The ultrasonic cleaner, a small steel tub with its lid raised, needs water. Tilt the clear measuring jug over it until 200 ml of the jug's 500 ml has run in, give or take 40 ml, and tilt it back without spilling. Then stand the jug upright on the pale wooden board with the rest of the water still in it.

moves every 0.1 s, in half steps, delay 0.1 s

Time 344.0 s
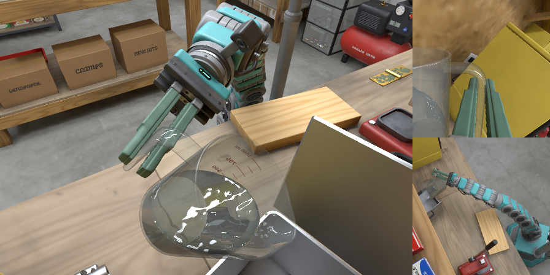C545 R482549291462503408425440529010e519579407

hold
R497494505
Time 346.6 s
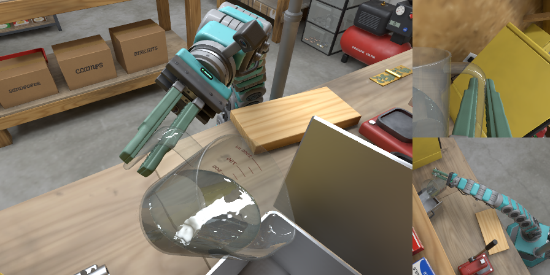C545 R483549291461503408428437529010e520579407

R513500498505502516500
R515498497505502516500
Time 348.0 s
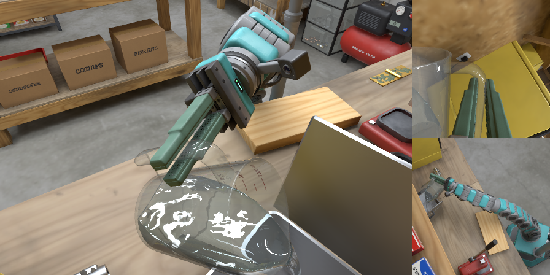C545 R490549288458501409449417523010e526579404

R503494499502500505500
R502494501501500503500
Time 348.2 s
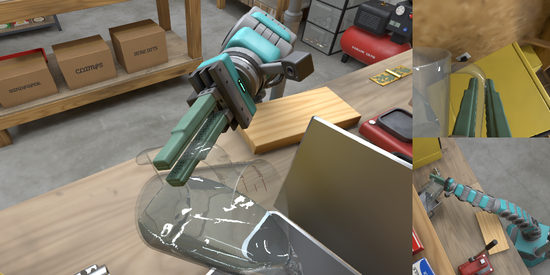C545 R491548287458501409451415522010e526580403

R502494501501500503500
R503492504501500503500
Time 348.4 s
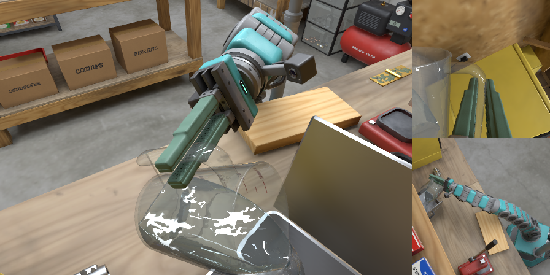C545 R491548287458501409453415521010e527580403

R503494502501500503500
R503494502502500505500
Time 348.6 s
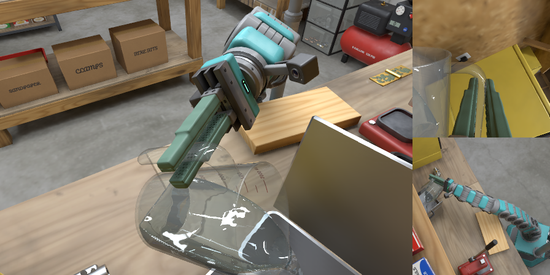C545 R492548287458501409454414521010e527580402

R502496501502500505500
R501496503
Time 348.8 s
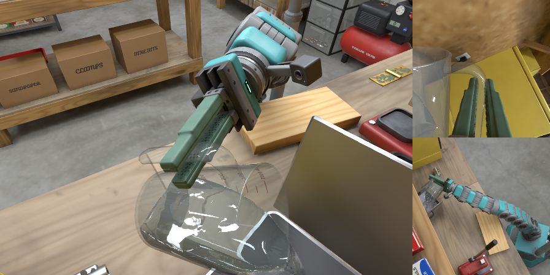C545 R492548287458500409456412520010e527580402

hold
hold
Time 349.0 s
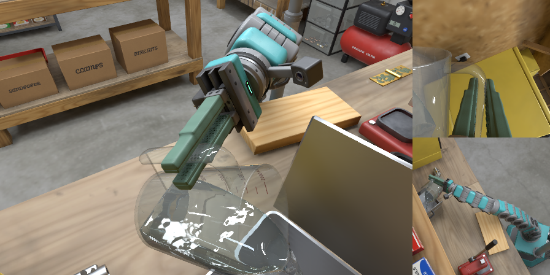C545 R492548287458500409456412520010e527580402

hold
R499496502
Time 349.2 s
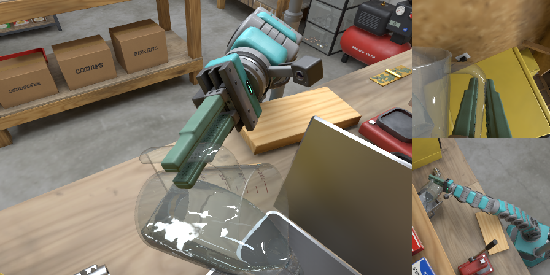C545 R492548287458500409456412520010e527580402

hold
hold
